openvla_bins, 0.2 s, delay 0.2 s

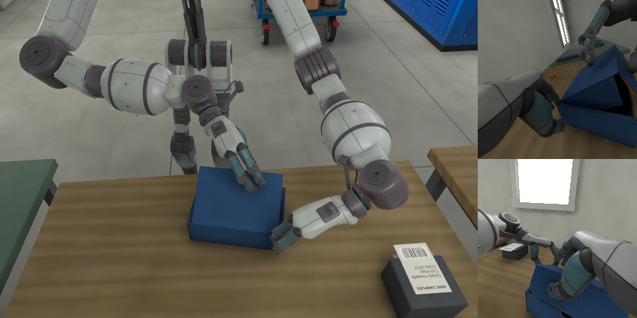R 41 39 801, 55 76 33, 2 39 -92, 55, tips 21 20 153, 30 96 155, 6 95 155. L 115 188 773, -38 59 72, 80 -18 57, 34, tips 21 -31 153, 30 -85 155, 6 -85 154. Base. Camera 1542, -1 -71 -70

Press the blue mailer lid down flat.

128 131 130 131 128 127 113 128 128 128 128 128 128 128 128 128 128 128 128 128 128 128 70 128 128 128 128 128 128 128 128 128 128 128 128
